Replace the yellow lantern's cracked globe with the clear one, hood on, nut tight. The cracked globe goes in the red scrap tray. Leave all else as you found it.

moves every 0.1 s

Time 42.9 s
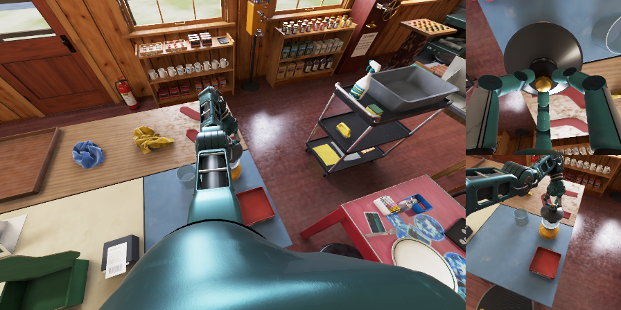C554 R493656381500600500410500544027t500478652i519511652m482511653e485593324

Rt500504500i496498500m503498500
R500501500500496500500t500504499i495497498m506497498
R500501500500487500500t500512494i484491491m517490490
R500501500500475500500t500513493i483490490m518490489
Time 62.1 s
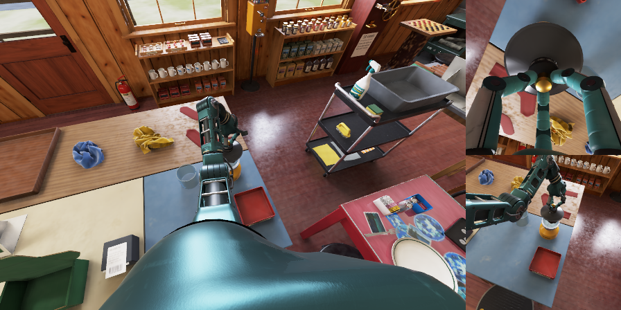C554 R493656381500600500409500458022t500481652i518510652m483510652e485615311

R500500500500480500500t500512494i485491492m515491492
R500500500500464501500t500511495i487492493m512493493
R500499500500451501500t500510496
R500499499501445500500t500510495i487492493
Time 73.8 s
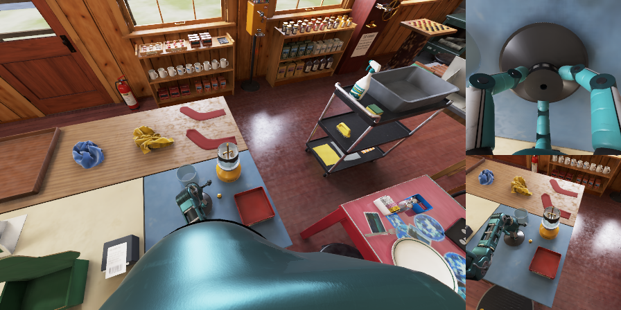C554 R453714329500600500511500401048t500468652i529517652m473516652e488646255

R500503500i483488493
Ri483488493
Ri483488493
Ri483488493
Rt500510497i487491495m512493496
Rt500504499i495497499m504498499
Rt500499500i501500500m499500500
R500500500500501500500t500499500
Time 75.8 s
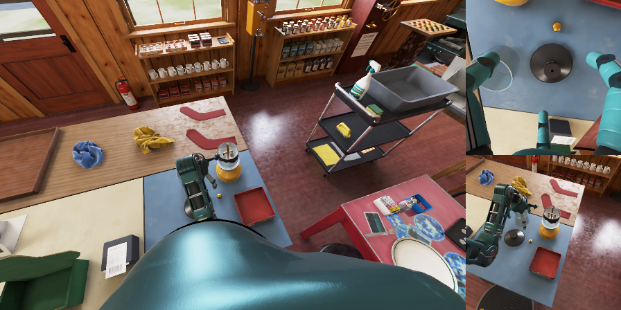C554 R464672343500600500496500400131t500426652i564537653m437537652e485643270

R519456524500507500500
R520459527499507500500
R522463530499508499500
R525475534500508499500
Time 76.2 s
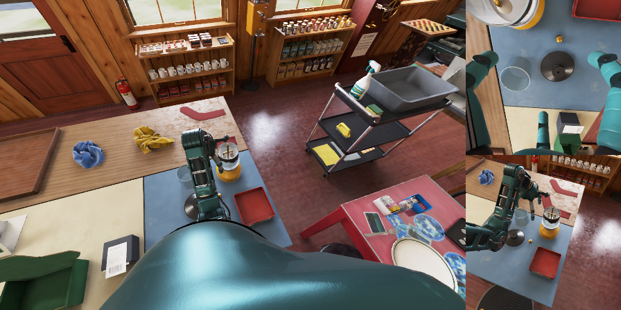C554 R473655355500600500485500401133t500425653i565537652m435538653e484636286

R528486537500508500500
R530495538500508500500
R529499538501508500500
R526501534501507500500
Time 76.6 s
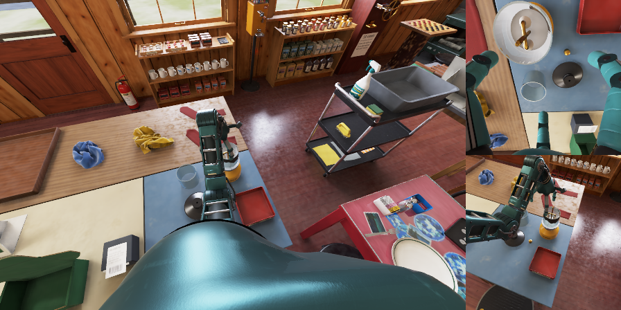C554 R485651371500600499473499404133t500425653i565537652m435538653e488628299

R521501528501505499500
R515501521501504499500
R510501514501503500500
R505500506
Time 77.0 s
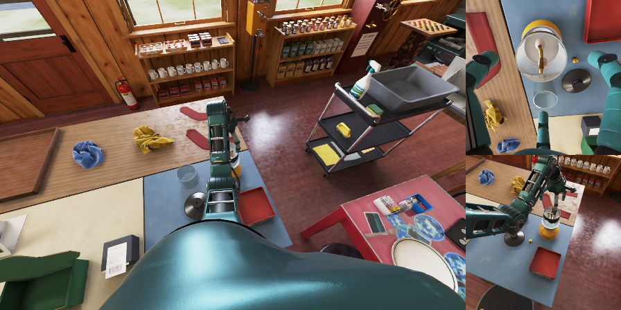C554 R493652381500600499467499406133t500425653i565537652m435538653e491622305

R501500502
hold
hold
R500507499t500504500i497498500m502499500
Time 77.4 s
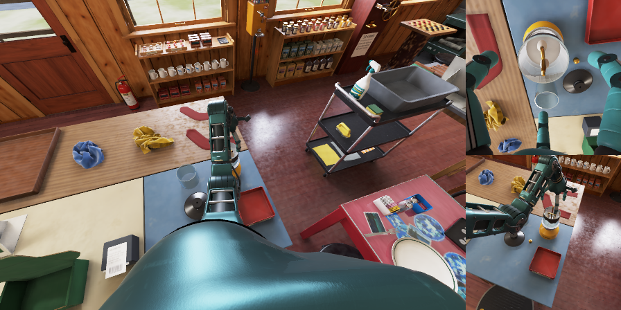C554 R493651381500600500467500406133t500425653i565537652m435538653e491622305

R500515499t500506500i495497500m504498500
R500524500
R500531500i495497500m504498500
R500536499t500501500i495497500m504498500
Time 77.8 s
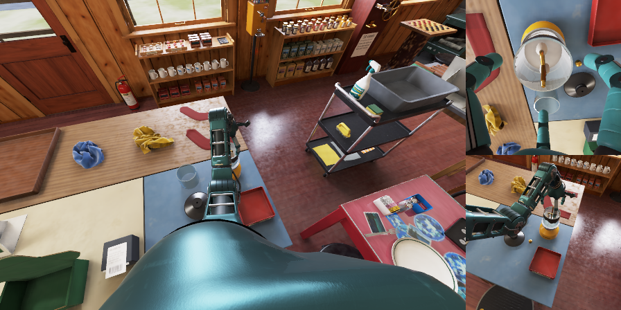C554 R493661381500600500467499406122t500431653i559534652m439535653e491625302

R500536500t500502500i495497500m504498500
R500531500t500503500i495497500m504498500
R500524500t500503500i495497500m504498500
R500516500t500503500i495497500m504498500
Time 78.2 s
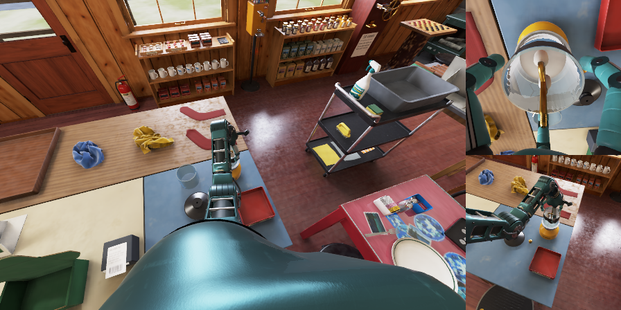C554 R493675381500600499467499406112t500434653i554531652m444533653e491627300

R500511500t500503500i499500500m504498500
R500505500t500504500m504498500
Rt500504500m504498500
Rt500501500i498499500m501499500
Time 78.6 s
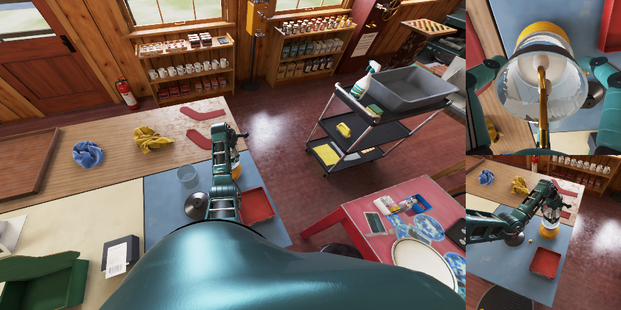C554 R493678381500600500467500406107t500437652i553530652m447531652e491627299

Rt500505500i491495500m507496500
Rt500510500i485491500m514492500
Rt500513500i482490499m518490499
Rt500513500
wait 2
R500493500
R500486500
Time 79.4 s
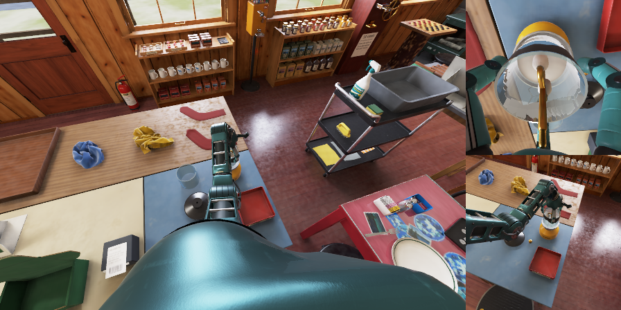C554 R493677381500600500467500406103t500438652i550529652m448530652e491628299

R500476500
R500466500
R500456500
R500450500
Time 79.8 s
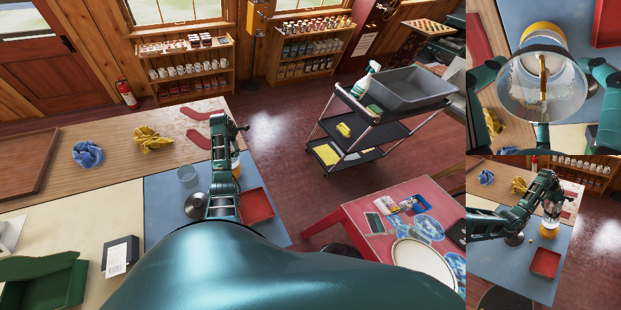C554 R493663381500600500467500406103t500438652i550529652m448530652e491625301

R500447500
R500446500
R502448498500501500500
R505453495m516489499
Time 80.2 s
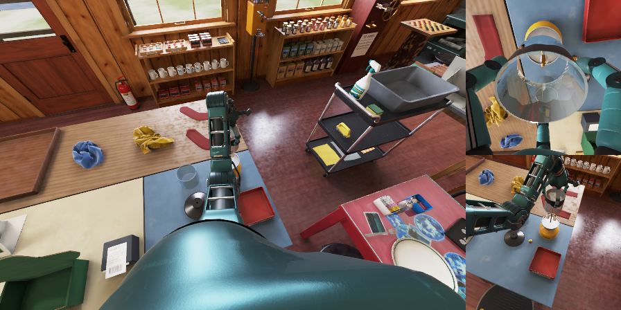C554 R494640381500600501467501406103t500438652i550529652m448530652e491619308

R513464487499503500500m516489499
R522476478499506500500i484490499m516489499
R530488470500508500500m516489499
R536496465500509500500m516489499
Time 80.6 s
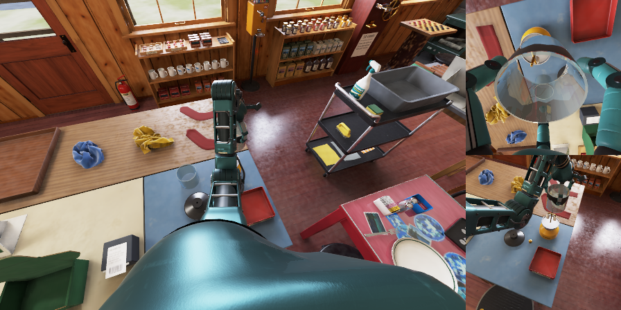C554 R502629372500600501459501409103t500438652i550529652m448530652e495618309

R537500463499509500500m516489499
R535504463499509500500m515489499
R529514463499508500500m515489499
R523525463499507500500m515489499
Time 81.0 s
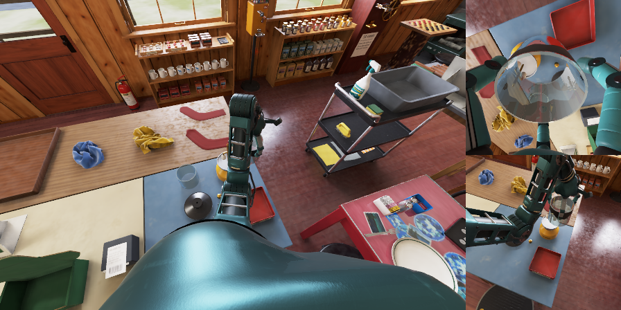C554 R515630358500600501449501414103t500438652i550529652m448530652e502626300

R516534464499506499500m515489499
R510539466499505499500m515489499
R507542468500505500500m515488499
R507543468500505500500i484490499m515488499
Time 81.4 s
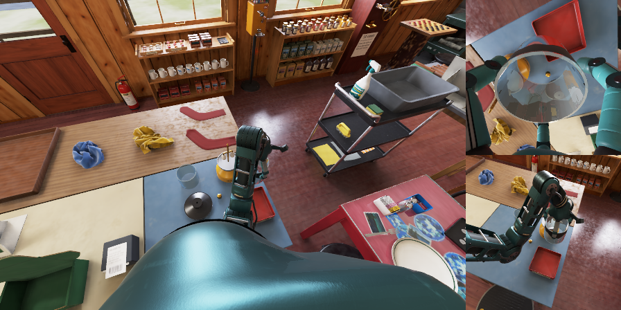C554 R522648341500600500441500419103t500438652i550529652m448530652e502638282

R506542469499504500500i484490499m515488499
R506543471499504500500i484490499m515488499
R506545473500504499500i484490499m515488499
R505546475500504499500i484490499m515488499
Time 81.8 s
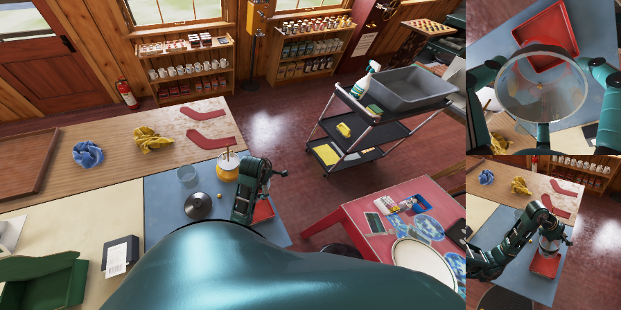C554 R524667328500600500436500423103t500438652i550529652m448530652e499645261

R503544482i484490499m515488499
R501540489500501500500i484490499m515488499
R501531495i484490499m515488499
R501522499i484490499m515488499
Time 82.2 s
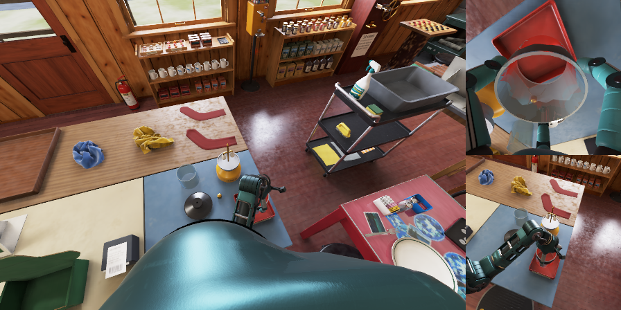C554 R526684323500600500434500425103t500438652i550529652m448530652e496647250

R500511500i484490499m515488499
Ri484490499m515488499
R500499500i484490499m515487499
Ri484490499m515487499
R500501500i484490499m515487499
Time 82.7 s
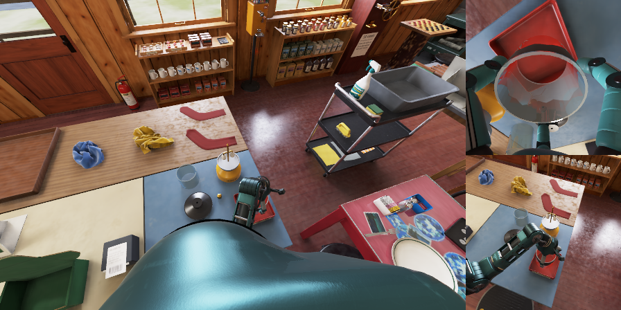C554 R526688323500600500434500425103t500438652i550529652m448530652e496647249

R501509502i484490499m515487499
R503519503i484490499m514487499
R503528502i484490499m514487499
R501531501i484490499m514487499
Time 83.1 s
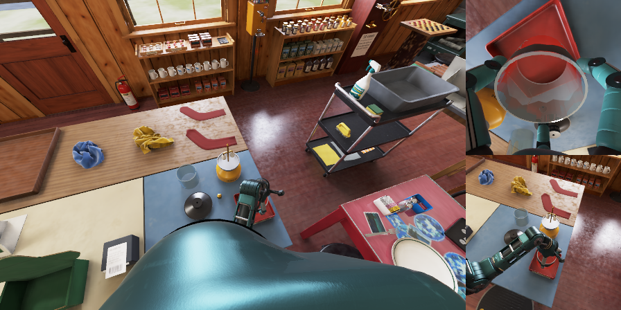C554 R526693324500600500434500425103t500438652i550529652m448530652e496647248

R500527500i484490499m514487499
R500520500i484490499m514487499
R500513500i484490499m514487499
R500508499i485490499m514487499
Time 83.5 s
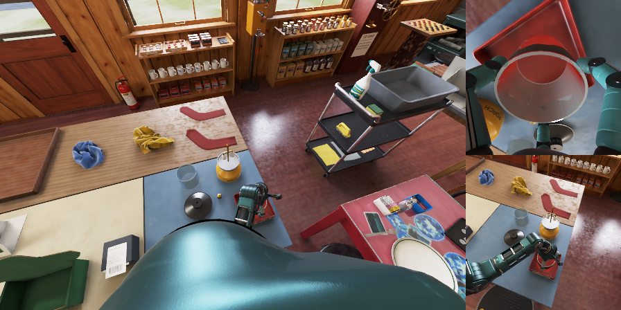C554 R527705324500600500434500425103t500438652i550529652m448530652e496647248

Ri485490499m514487499
R500500500i485490499m514487499
Ri485490499m514487499
Ri485490499m514487499
R500500500t500510501i489493500m511490500
Rt500503500i496497500m504497500
R500500500500501500500t500499500i501500500m499500500
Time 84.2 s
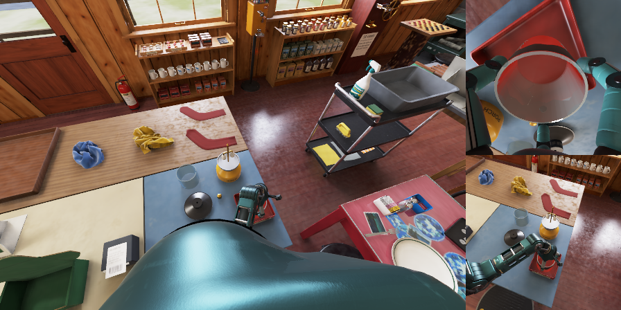C554 R527706324500600500434500425104t500437653i551529652m448530652e496647248

Rt500499500m499501500
R500498500t500498500i501501500m499501500
R500491499t500498500i502501500m498501500
R499483500t500495500i506504500m495503500
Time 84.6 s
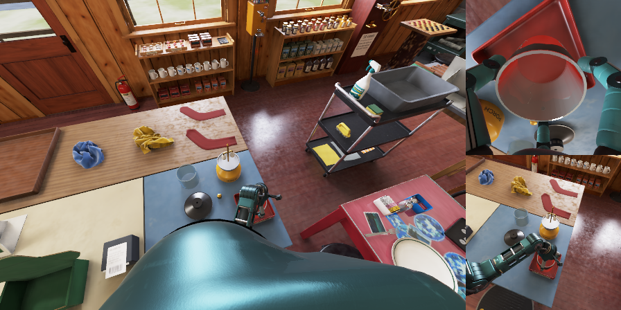C554 R527704324500600500433500425109t500435652i553530652m446531652e496647248

R499473500t500491500i510506500m491505500
R498466501500499500500t500491500i511506500m491505500
R489467505500496500500
R477474511500492500500t500498500m497502500
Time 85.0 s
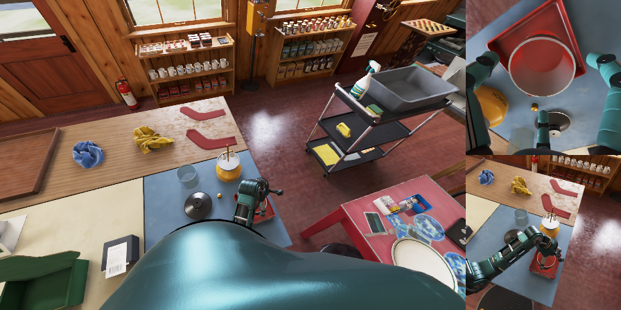C554 R524691325500600500435501424131t500425653i564537652m437537653e496647249

R464483517500488500500
R455491521499486501500
R451497523499485501500
R450499524500484501500
